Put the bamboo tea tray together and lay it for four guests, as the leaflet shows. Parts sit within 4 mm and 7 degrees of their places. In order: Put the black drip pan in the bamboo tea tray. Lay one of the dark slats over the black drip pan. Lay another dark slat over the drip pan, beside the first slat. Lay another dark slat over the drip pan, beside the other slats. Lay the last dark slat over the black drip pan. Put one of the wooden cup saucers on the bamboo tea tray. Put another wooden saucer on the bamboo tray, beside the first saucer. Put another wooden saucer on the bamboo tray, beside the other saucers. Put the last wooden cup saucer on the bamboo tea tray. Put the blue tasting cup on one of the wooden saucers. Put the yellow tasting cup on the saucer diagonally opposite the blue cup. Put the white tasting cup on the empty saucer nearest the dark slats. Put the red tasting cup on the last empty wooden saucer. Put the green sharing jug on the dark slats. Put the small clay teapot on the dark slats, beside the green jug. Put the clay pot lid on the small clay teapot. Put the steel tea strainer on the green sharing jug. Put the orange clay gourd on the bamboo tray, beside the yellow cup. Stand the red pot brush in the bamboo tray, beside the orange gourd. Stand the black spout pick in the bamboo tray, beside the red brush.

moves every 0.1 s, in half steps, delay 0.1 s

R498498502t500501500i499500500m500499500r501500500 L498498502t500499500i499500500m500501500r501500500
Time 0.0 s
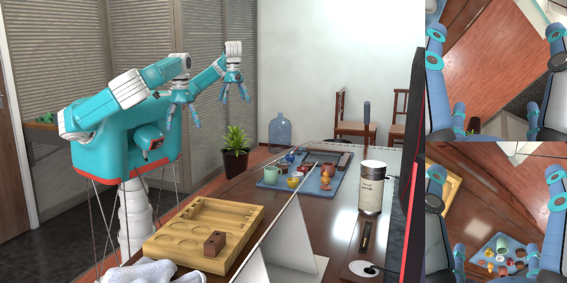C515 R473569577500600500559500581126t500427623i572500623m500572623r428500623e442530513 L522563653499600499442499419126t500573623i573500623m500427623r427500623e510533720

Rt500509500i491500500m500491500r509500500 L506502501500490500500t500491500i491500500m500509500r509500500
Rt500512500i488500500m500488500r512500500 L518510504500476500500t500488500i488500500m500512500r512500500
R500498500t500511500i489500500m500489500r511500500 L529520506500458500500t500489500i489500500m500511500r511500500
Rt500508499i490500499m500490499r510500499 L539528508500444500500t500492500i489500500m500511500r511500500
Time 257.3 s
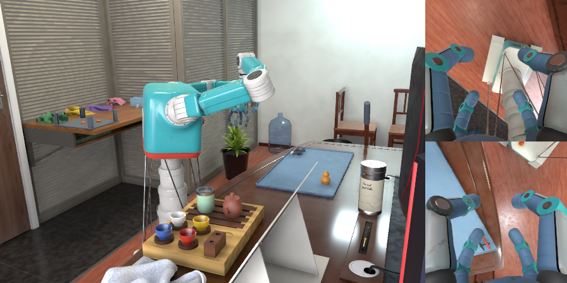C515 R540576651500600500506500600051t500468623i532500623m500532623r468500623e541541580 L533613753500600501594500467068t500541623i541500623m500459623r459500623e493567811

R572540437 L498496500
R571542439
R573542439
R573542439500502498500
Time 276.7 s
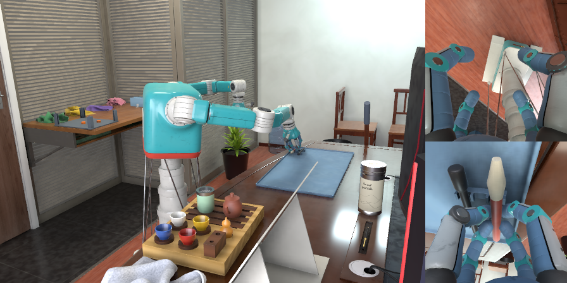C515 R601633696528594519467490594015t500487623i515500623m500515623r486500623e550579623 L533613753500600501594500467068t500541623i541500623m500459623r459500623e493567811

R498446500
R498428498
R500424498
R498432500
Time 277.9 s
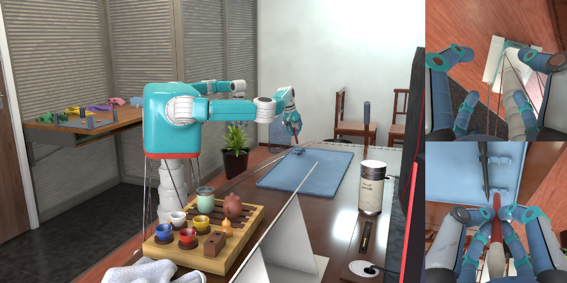C515 R600612694528594519469490595009t500489622i512500622m500511622r489500622e551569619 L533613753500600501594500467068t500541623i541500623m500459623r459500623e493567811

R479490420500530502500
R473488403499536504500t500506496m500490495
R470488396499538504500
R468488396499538504500
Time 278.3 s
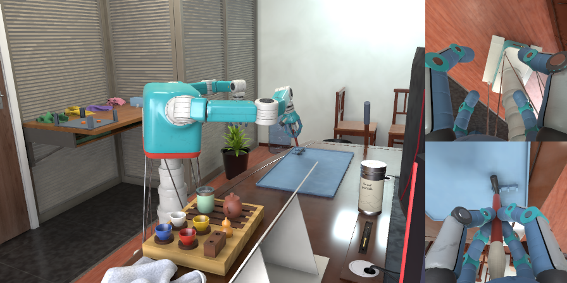C515 R596611678529595513488490599007t500490622i511500622m500511622r490500622e551568605 L533613753500600501594500467068t500541623i541500623m500459623r459500623e493567811

R466488397499538504500t500506497
R466488397499538504500
R466488397499538504500
R464488397499538504500e465482420
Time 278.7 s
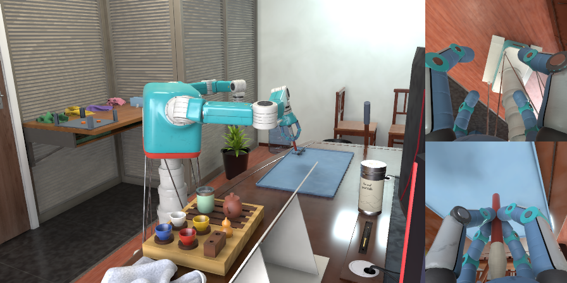C515 R588608653530595503521490597007t500490622i511500621m500510622r490500622e545566582 L533613753500600501594500467068t500541623i541500623m500459623r459500623e493567811

R459488398499538504500
R459488398499540504500
R459488400501540504500
R457488400501538504500
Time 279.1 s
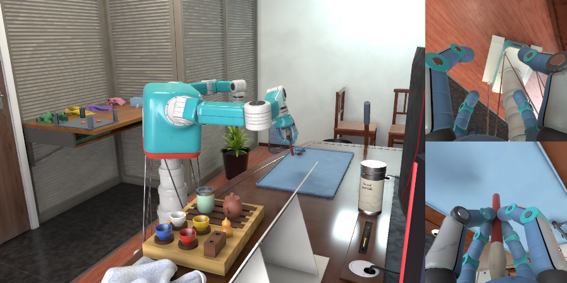C515 R580606630527596495549491587007t500490622i511500621m500510622r490500622e535562564 L533613753500600501594500467068t500541623i541500623m500459623r459500623e493567811

R455488399501538504500
R455488401501540504500
R455488401501540504500
R452488403501540504500 L498498500
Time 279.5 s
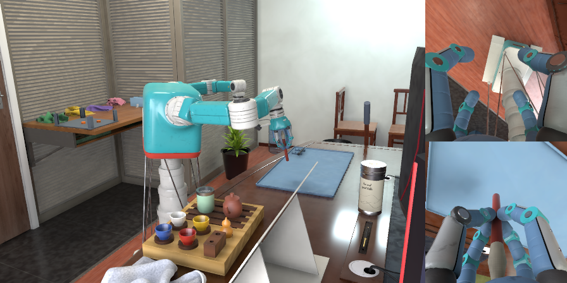C515 R570604608522597489573491568007t500490622i511500621m500510622r490500622e519556550 L533613753500600501594500467068t500541623i541500623m500459623r459500623e493567811

R450488402502542502500
R450486402502542502500
R450486404502540502500
R450488404504542503500
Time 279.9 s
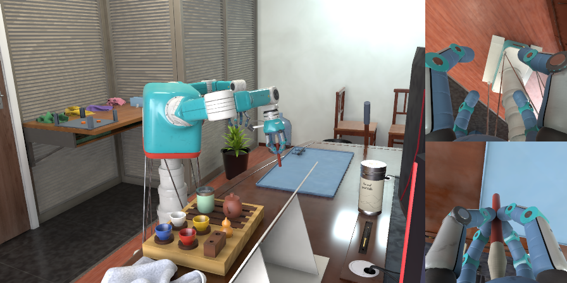C515 R559602586516597484590492542007t500490622i511500621m500510622r490500622e498544541 L533613753500600501594500467068t500541623i541500623m500459623r459500623e493567811

R450488402504542503500
R448486402502544502500e409446504
R448486404502544502500
R448486406504544501500
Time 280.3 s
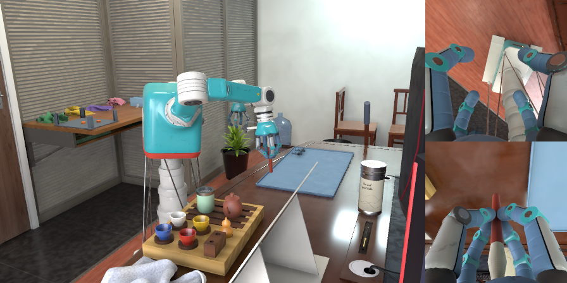C515 R548600565509598483599493510007t500490622i511500621m500510622r490500622e477531542 L533613753500600501594500467068t500541623i541500623m500459623r459500623e493567811

R448488404504546501500i491499495m500490494r508499496
R448486404502546500500
R448486402502546500500
R448486402504546501500
